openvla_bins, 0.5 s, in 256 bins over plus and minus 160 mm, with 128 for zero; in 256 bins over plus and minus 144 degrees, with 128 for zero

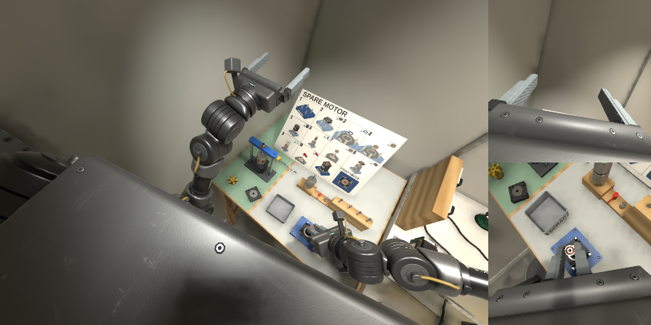R 241 231 629, -19 0 98, 94 -28 18, 17. L 96 -235 441, 68 -70 20, 71 56 -44, 110. Base. Camera 750, 0 -53 -85

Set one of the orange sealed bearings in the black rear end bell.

128 140 147 128 128 128 27 128 128 128 128 128 128 255 128 128 128
